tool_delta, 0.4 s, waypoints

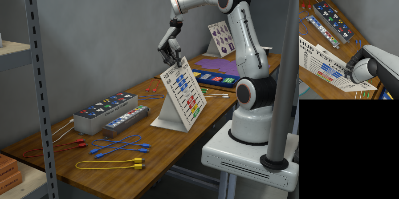R 141 433 1634, 44 88 -17, -83 47 30, 0, tips 21 54 177, 29 74 178, 6 74 178, -17 73 173, -39 73 155. Base. Camera 1560, 0 36 93, 100 -1 0

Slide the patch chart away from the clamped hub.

R515456523500505510500t501512497i500496498m500497499r500498500l501500500 B500500500
